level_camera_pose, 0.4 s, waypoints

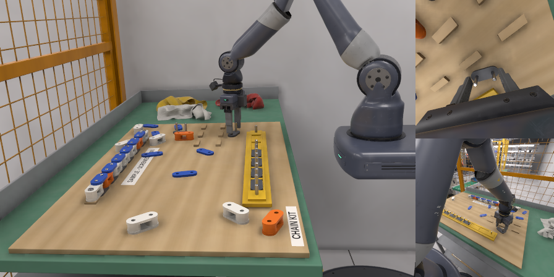R 70 383 1394, 0 100 0, 44 0 90, 60. Base. Camera 422, -1 29 96, 100 5 0
R517596599500600500544500590060 B500500500

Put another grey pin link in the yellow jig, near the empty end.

R517597599499600500544500590020
